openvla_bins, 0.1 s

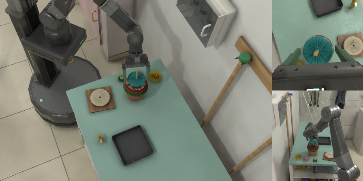R 2 -63 1515, 3 83 56, -98 12 -13, 104. Base. Camera 1454, 5 -49 -87

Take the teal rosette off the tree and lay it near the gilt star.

128 128 128 128 129 128 161 128 128 128
